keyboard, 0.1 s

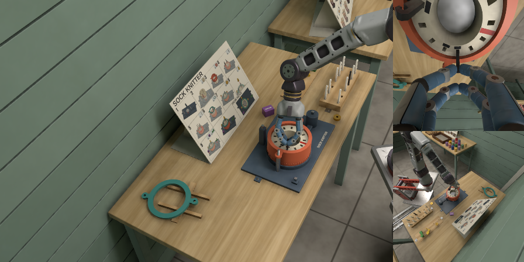R 201 1177 1045, -12 88 -45, 96 -1 -28, 1, tips 18 -9 146, 18 8 146, -18 6 145, -18 -5 145. Camera 1335, -7 72 69, 99 10 0

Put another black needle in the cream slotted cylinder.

> z3 thumb 0 -1 0
